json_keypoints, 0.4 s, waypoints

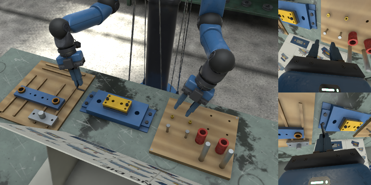R 487 -250 107, 31 29 -91, -29 94 20, 5. L 554 178 141, 22 -38 -90, 25 91 -32, 37. Base. Camera 1111 138 842, -64 -14 -75, -22 98 1
{"right": {"points": [450.7, -284.2, 215.8, 491.0, -261.7, 104.3, 483.7, -238.0, 109.3]}, "left": {"points": [527.2, 223.2, 249.1, 560.9, 203.9, 132.0, 546.5, 151.6, 150.5]}, "base": [0.0, 0.0, 0.000]}

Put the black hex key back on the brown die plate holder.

{"right": {"points": [470.3, -342.3, 210.9, 510.0, -329.4, 98.0, 514.5, -310.4, 103.5]}, "left": {"points": [606.1, 255.4, 259.3, 622.1, 266.0, 137.4, 613.8, 209.8, 144.9]}, "base": [0.1, 0.0, 0.000]}
